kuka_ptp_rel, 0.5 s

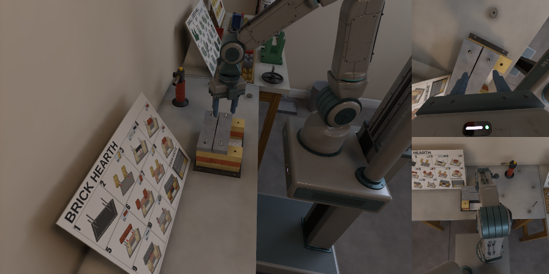R joints -14 7 -9 126 2 47 64, 422 37 150, 0 0 -100, -86 -51 0, 56. Torso joints 513. Base. Camera 397 753 683, 8 -73 -68, -98 -17 6

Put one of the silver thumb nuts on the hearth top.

PTP_REL {A1 6.88, A2 0.97, A3 1.62, A4 -0.42, A5 -0.68, A6 -0.57, A7 -43.16}
GRIP(53.4)
